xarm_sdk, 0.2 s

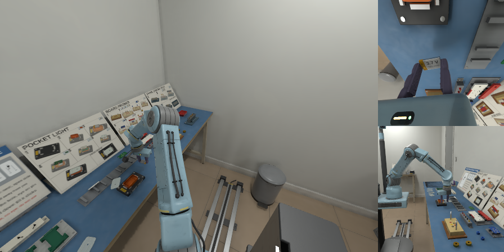R 520 -320 67, 0 0 -100, 98 21 0, 39. Base. Camera -21 104 691, 38 -76 -52, -90 -44 0
arm.set_servo_cartesian([520.0, -320.3, 67.2, 180.0, -0.1, 102.3])
arm.set_gripper_position(456)
base.move(0.0, 0.0, 0.0)

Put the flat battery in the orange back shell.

arm.set_servo_cartesian([519.3, -302.8, 67.2, 180.0, -0.1, 84.8])
arm.set_gripper_position(342)
base.move(0.0, 0.2, 0.0)
